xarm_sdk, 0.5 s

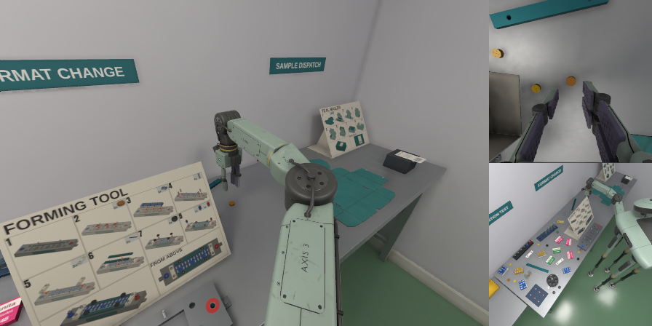R 843 170 105, 0 0 -100, 79 -61 0, 37. Base. Camera 245 15 540, 86 14 -49, 16 -99 0
arm.set_servo_cartesian([842.8, 170.5, 104.5, -179.9, -0.3, 52.6])
arm.set_gripper_position(264)
base.move(0.0, 0.0, 0.0)

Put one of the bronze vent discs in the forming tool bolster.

arm.set_servo_cartesian([842.6, 167.1, 30.8, -179.8, -0.2, 52.6])
base.move(-0.2, 0.1, 0.0)
